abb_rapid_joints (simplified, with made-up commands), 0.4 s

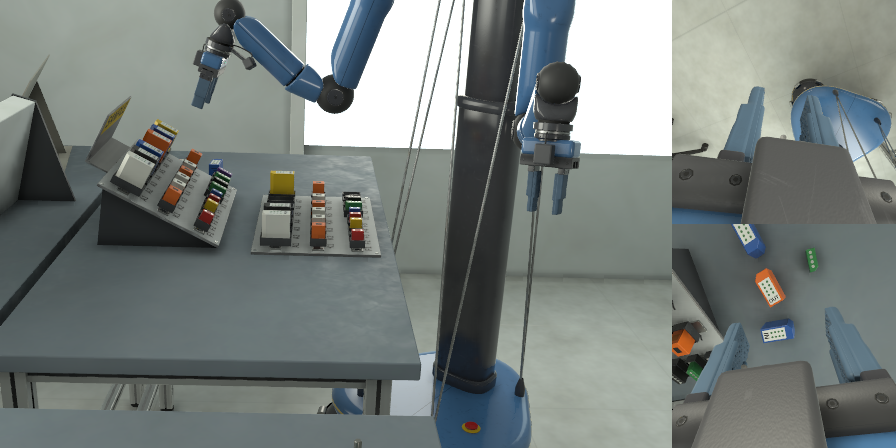R joints 48 11 121 0 -114 6, 373 -542 200, 21 -24 -95, -80 -60 -3, 72. L joints 31 -6 131 0 -114 -25, 361 384 143, 17 10 -98, 12 -99 -8, 36. Torso joints 766. Base. Camera 1663 950 588, -73 -59 -34, -64 77 4
T_ROB_R: MoveAbsJ [48.1,11.2,121.2,-0.1,-113.7,5.5], v10, fine, tool0;
T_ROB_R: g_MoveTo 72.0;
T_ROB_L: MoveAbsJ [31.1,-5.6,130.7,0.2,-113.5,-24.5], v10, fine, tool0;
T_ROB_L: g_MoveTo 35.7;
Set_torso [766.2];
Set_base [0.0,0.0,0.0];

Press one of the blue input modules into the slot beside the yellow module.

T_ROB_R: MoveAbsJ [46.0,9.2,113.8,-0.1,-113.8,7.1], v200, fine, tool0;
Set_base [0.1,0.2,0.0];
